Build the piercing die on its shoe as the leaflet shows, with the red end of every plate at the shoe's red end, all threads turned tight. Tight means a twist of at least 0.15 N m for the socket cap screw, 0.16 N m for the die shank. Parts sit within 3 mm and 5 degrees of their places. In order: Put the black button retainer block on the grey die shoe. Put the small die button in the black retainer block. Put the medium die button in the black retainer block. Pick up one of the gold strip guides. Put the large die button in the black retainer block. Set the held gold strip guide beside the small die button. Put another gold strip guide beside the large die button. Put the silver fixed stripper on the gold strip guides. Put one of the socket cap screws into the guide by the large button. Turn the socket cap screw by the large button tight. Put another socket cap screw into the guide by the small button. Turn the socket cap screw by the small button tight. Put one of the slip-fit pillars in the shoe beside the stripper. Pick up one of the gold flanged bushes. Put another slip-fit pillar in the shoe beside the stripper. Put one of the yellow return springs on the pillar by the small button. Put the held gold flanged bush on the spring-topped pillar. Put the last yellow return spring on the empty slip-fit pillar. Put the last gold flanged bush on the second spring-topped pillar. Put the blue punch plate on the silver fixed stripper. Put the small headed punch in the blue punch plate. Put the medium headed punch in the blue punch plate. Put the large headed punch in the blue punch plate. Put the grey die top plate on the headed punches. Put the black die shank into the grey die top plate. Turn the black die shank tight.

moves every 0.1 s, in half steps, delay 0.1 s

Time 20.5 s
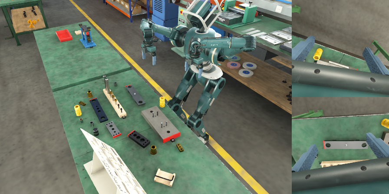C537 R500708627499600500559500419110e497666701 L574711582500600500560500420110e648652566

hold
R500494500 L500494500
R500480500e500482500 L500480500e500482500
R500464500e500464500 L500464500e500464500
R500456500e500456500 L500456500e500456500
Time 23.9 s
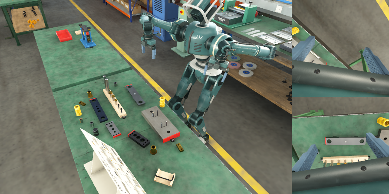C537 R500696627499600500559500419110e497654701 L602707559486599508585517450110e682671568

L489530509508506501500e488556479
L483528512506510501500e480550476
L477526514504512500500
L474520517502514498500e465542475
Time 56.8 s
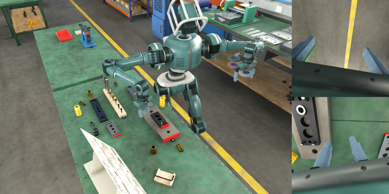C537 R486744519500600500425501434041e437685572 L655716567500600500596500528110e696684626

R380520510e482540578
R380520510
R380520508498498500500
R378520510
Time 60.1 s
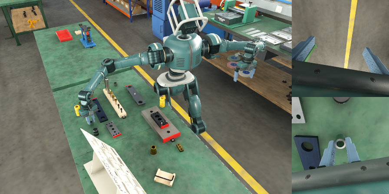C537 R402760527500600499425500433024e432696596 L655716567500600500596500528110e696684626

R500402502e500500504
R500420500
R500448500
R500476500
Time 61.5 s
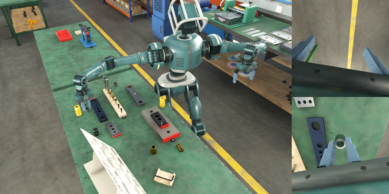C537 R397740537500600500421500439024e431695603 L651716560500600499598500522110e696684616

B509505435
B509505430
B509505427
B510505426
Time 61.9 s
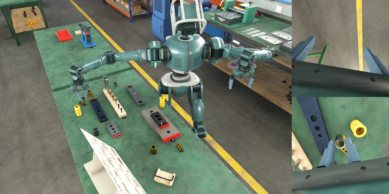C537 R384740567500600499411500455024e431695625 L639716541500600500600500503110e694684587

B510505429
B509505434
B508504441
B506503450
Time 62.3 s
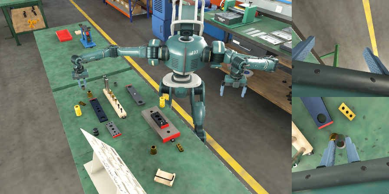C537 R378740603500600499403500476024e436695650 L621716522500600500598500481110e684684555

B505503461
R500498500502500500500 B504502473
B502501487
R500500498
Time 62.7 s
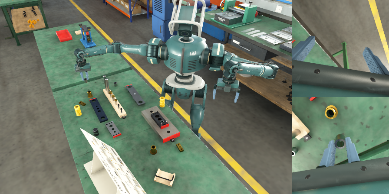C537 R378740625500600500401500489024e442694664 L608716513500600500595500468110e675684537

hold
hold
hold
hold
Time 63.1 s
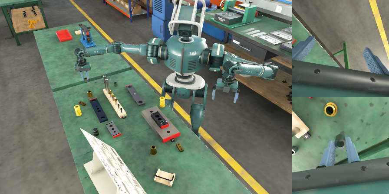C537 R378740625500600500401500489024e442694664 L608716513500600500595500468110e675684538

R517498488 L485510491500506500468
R539498472 L468522481500512500500
R566498451 L446538465500522500500
R586496435500498498500e512512515 L425550453500530500500
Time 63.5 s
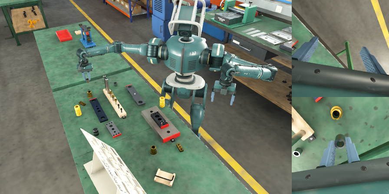C537 R384740621499600500401500489024e443695665 L603719510500600500592500462091e673685535

R595496428e507512507 L414558448500534500500
R603496423500498498500e502506502 L408562445500538500500
R605496423e495502492 L408562443500538500500
R605494421500498498500 L406564441498538502500
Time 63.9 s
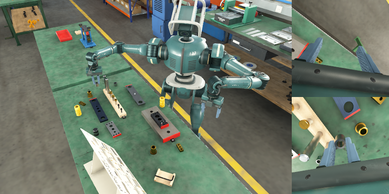C537 R405739605500600501401500487024e444697668 L584732499500600500579500439078e657689522

R603494423 L408564443498536502500
R605496423500498498500 L406564443500538500500
R605496421 L404564443500538500500
R603496422500498500500 L408562443498536502500
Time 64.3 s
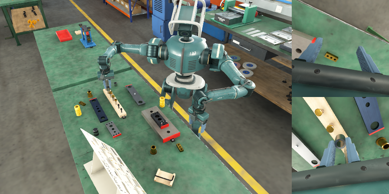C537 R431738586500600501401500486024e439692659 L561748485501600501556501417078e630697513

R605496421 L412560444498536502500
R603494422500498498500 L421554450498534500500
R603494422 L438542462498526500500
R605494421498498498500e485448387 L457526474498516502500
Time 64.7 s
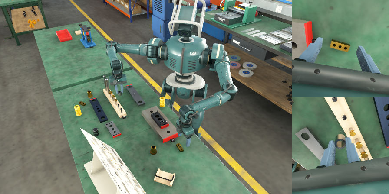C537 R454737568500600501401500484024e432684639 L544760474501600501534501406078e607701514

R605496421e494444380 L481512486498508502500
R603492422498498500500e506450373
R603496422
R603496420500498500500
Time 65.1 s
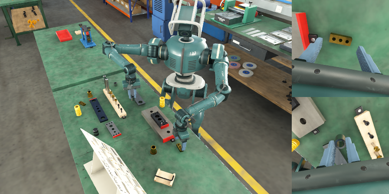C537 R474736554500600501402500483024e432675619 L541762472500600500530500405078e603701514

R605496419
R605496421498498498500e558474378
R605502421498498498500
R597510424
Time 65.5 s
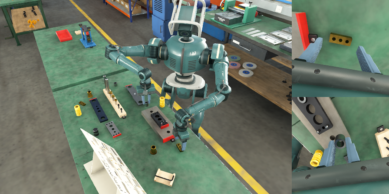C537 R499736535500600501402500481024e445668584 L541762472500600500530500405078e604701514

R586524433
R567536449498498498500
R541544468
R517544484
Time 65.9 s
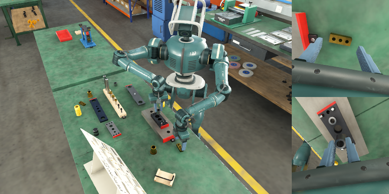C537 R514742524500600501402500480024e456670571 L541762472500600500530500405078e604701514

R503526494
R502508498500500500500
hold
hold
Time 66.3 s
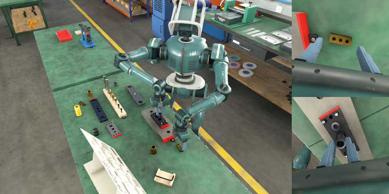C537 R515747523500600501402500480024e458673568 L541762473500600500530500405078e604701514

R496516500
R494532501498500502500
R496532500
R500520500e502502498
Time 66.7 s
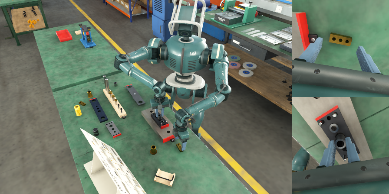C537 R514751523499600500402499480024e458675568 L541762472500600500530500405078e604701514

hold
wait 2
R498502500
hold
hold
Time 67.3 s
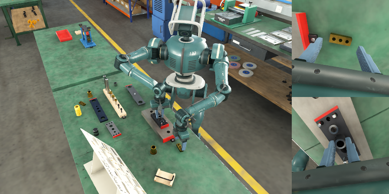C537 R514752523499600500402499480024e458675567 L541762473500600500530500405078e604701514

R500502502
R502502502
hold
hold
R500500498
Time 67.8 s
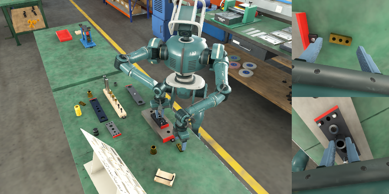C537 R514753523499600500402499480024e458675567 L541762472500600500530500405078e604701514

R498500498
hold
hold
R498506500
R498510500500500500500
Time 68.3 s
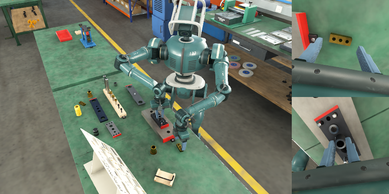C537 R514753523500600500402500480024e458675567 L541761473500600500530500405078e604701514

R498514500
R498514500
hold
R498514500
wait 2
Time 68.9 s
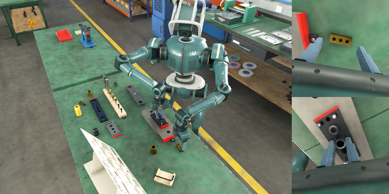C537 R514754523500600500402500480024e458676567 L541761473500600500530500405078e604701514

R498506500
R500500500500500500510
hold
hold
hold
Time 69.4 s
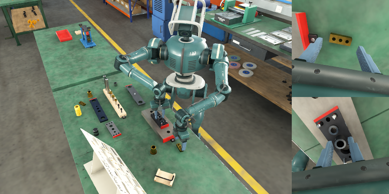C537 R514754523500600500402500480034e458676567 L541762472500600500530500405078e604701514

R500498500
R500490502
R500484502
R500488500
hold
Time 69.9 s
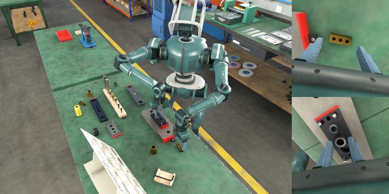C537 R514752523500600500402500480034e458675567 L541761472500600500530500405078e604701514

hold
R500500500500500500476
hold
hold
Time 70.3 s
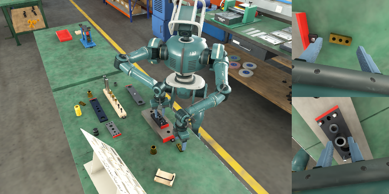C537 R514751523500600500402500480030e458675568 L541762472500600500530500405078e604701514

hold
hold
hold
R500502500
R498508500
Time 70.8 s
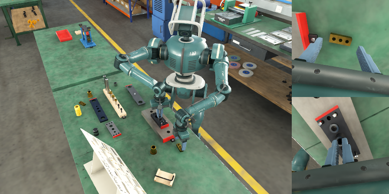C537 R514751523500600500402500480010e458675568 L541762472500600500530500405078e604701514

R498514502
R498516502
R500522502
R498528502
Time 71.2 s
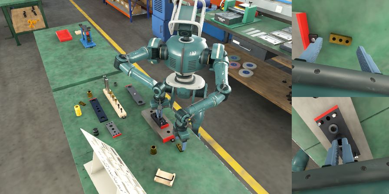C537 R514752523500600499402500480010e458675568 L541761473500600500530500405078e604701514

R498534502
R496538502
R496544502
R496544504
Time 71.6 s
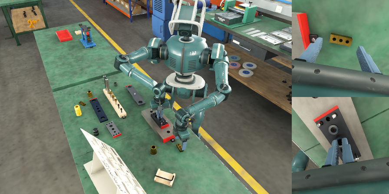C537 R514754523500600499402500480010e458676567 L541761473500600500530500405078e604701514

R496542504
R496540504
hold
hold
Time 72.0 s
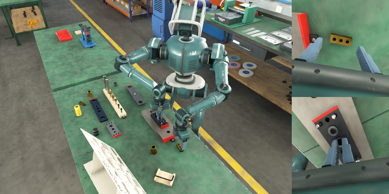C537 R514756523500600498402500480010e458677567 L541761473500600500530500405078e604701514

R498520502
R500504502
R500498500
R500494500502500500524
R500494500500500500500
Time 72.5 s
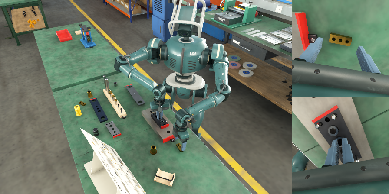C537 R514755523500600500402500480010e458677567 L541762472500600500530500405078e604701514

hold
hold
hold
hold
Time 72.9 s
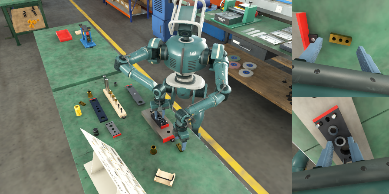C537 R514755523500600500402500480034e458677567 L541761472500600500530500405078e604701514

R500502500
R500510500
R500518500500500500467
R500514500
hold
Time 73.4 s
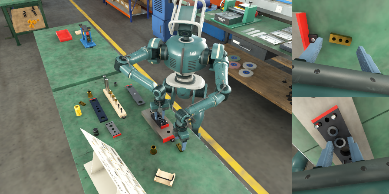C537 R514757523500600500402500480025e458678567 L541761472500600500530500405078e604701514

hold
hold
R500500500
R500498500
R500496500
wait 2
L500518500
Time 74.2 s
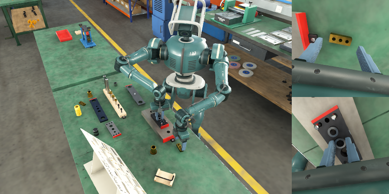C537 R514757523500600500402500480024e458678567 L541762472500600500530500405078e604701514

L502536500500498500500
L502542500e496514504
R500496500500500500511 L500536500500500500460e492510503
L498520500500500500460
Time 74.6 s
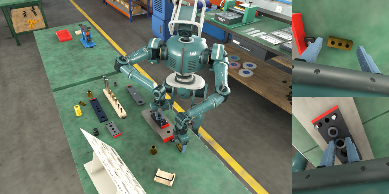C537 R514757523500600500402500480024e458678567 L542768472500600500531500405078e603703515

L500508502500500500460
L500502500500500500460
L500500500500500500460
L500500500500500500490
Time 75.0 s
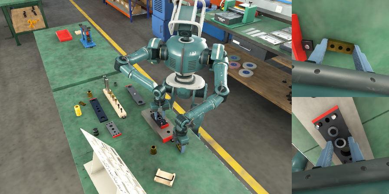C537 R514756523500600500402500480035e458678567 L541770473500600500531500405056e602704515

R498498500 L502496498500500500490
R498480502e498482504 L502478498500500500490
R495458507500500500510 L500454500
R474444525 L500426502
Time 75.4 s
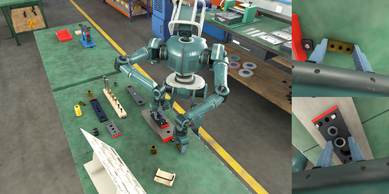C537 R514755523500600500402500480035e458676567 L542769472500600500531500405056e603703515

R450442545 L498408500
R428458567 L498420500
R416476581 L500444502
R406490588 L500470500
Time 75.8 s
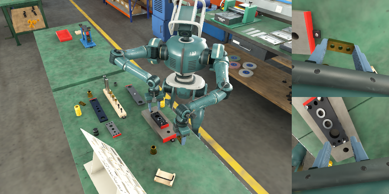C537 R504743533500600499402500480045e448671579 L541752472500600500531500405056e604696513

R404498590e438510627
R406502590e451516633
R407504594
R409504597
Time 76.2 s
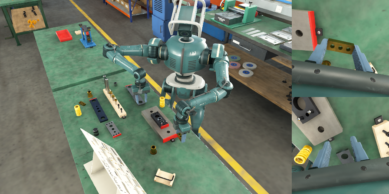C537 R484742552500600499402500480045e434673607 L541748472500600500531500405056e604694513

R414504601
R418504605
R422504606
R426504610
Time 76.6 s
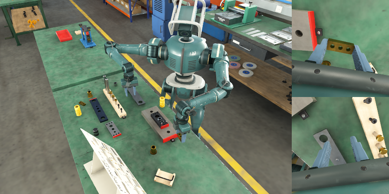C537 R465743574501600499402500480045e433685643 L541748472500600501531500405056e604694513

R431504611e576572637
R435504615e589556624
R439506619e596516613
R442506622502500502500e601490603
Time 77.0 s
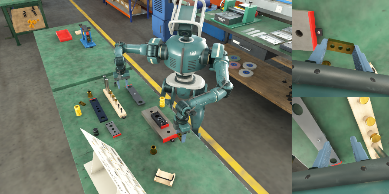C537 R450743598501600499402500480045e449699673 L541748472500600500531500405056e604694513

R444504622e599472585
R443510618e593472569
R447518614e581484548
R456532599e566498534
